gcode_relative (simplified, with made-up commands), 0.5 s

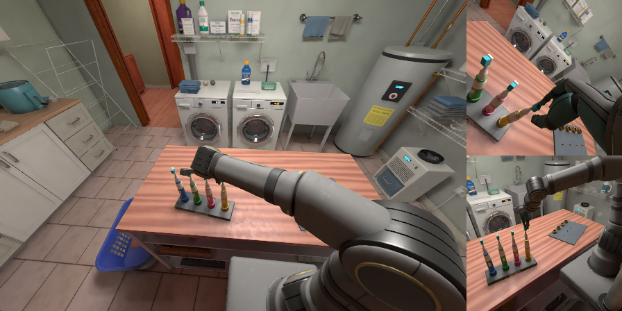R 371 244 280, 0 0 -100, 99 -14 0, 13, tips 12 21 104, 13 58 105, 5 36 62. Base. Camera 21 167 724, 73 6 -68, 9 -100 0

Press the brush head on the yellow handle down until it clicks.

G91 G1 X-1.2 Y-0.8 Z-15.0 A0.0 B0.0 C0.0 S13.9
M100 (index) -0.3 1.2 0.7
